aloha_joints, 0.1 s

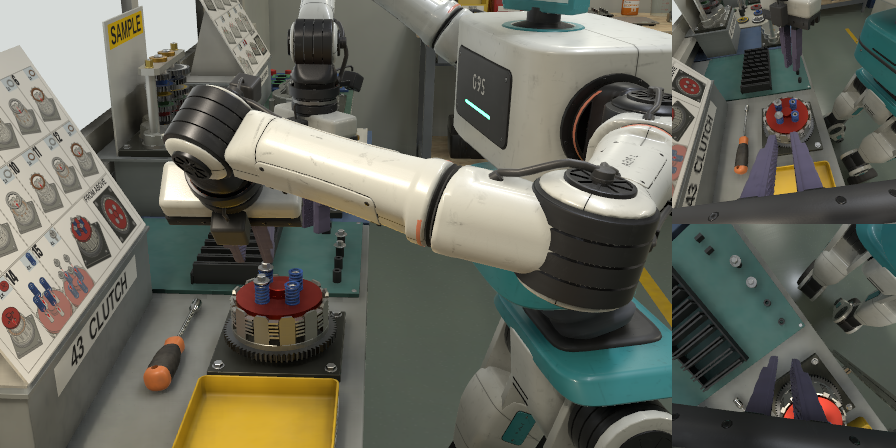R joints 128 29 -119 122 -65 67 46, 350 -104 121, 1 1 -100, -54 84 0, 20. L joints 93 57 -83 92 -47 80 -67, 451 157 196, -15 -69 -71, -98 20 0, 20. Torso joints 356. Base. Camera 484 970 549, -14 -92 -37, -99 15 0
[1.616, 0.996, -1.455, 1.607, -0.823, 1.400, -1.167, 0.16, 2.232, 0.509, -2.073, 2.124, -1.137, 1.173, 0.810, 0.15, 0.356, 0.000, 0.000, 0.000]

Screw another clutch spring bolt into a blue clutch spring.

[1.619, 0.995, -1.455, 1.606, -0.822, 1.403, -1.164, 0.16, 2.205, 0.637, -2.063, 2.214, -1.201, 1.221, 0.342, 0.15, 0.355, 0.000, 0.000, 0.000]
